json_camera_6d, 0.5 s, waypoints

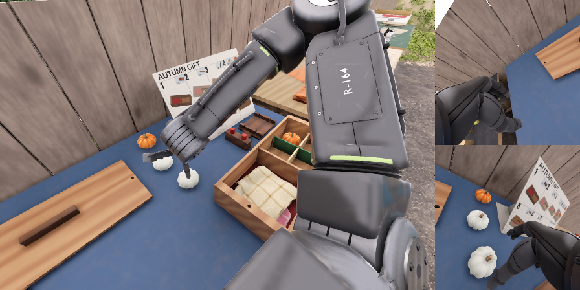R -86 48 519, 0 71 71, -15 -70 70, 81, tips 13 -10 103, 20 89 105, 5 89 106, -8 34 55, -18 32 50. L -499 354 54, 0 73 68, 89 30 -33, 44, tips 13 -11 105, 17 -67 105, 3 -68 105, -11 -68 102, -24 -70 92. Base. Head -40 43. Camera 488, 0 -73 -68
{"right": {"position": [-0.086, 0.048, 0.519], "rotation": [-0.989, 0.103, -0.105, -0.147, -0.700, 0.699], "gripper": 0.081, "thumb": [0.013, -0.010, 0.103], "index": [0.020, 0.089, 0.105], "middle": [0.005, 0.089, 0.106], "ring": [-0.008, 0.034, 0.055], "little": [-0.018, 0.032, 0.050]}, "left": {"position": [-0.499, 0.354, 0.054], "rotation": [0.447, -0.607, 0.657, 0.895, 0.305, -0.327], "gripper": 0.044, "thumb": [0.013, -0.011, 0.105], "index": [0.017, -0.067, 0.105], "middle": [0.003, -0.068, 0.105], "ring": [-0.011, -0.068, 0.102], "little": [-0.024, -0.070, 0.092]}, "base": [0.000, 0.000, 0.000], "head": [-0.701, 0.749]}

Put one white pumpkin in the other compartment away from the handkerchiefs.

{"right": {"position": [-0.092, 0.105, 0.564], "rotation": [-0.989, 0.100, -0.110, -0.148, -0.699, 0.700], "gripper": 0.080, "thumb": [0.013, -0.010, 0.104], "index": [0.020, 0.089, 0.105], "middle": [0.005, 0.089, 0.106], "ring": [-0.008, 0.034, 0.055], "little": [-0.017, 0.032, 0.049]}, "left": {"position": [-0.498, 0.353, 0.054], "rotation": [0.447, -0.608, 0.656, 0.894, 0.305, -0.327], "gripper": 0.045, "thumb": [0.013, -0.011, 0.105], "index": [0.017, -0.067, 0.105], "middle": [0.003, -0.068, 0.105], "ring": [-0.011, -0.068, 0.102], "little": [-0.024, -0.070, 0.092]}, "base": [0.000, 0.000, 0.000], "head": [-0.700, 0.749]}
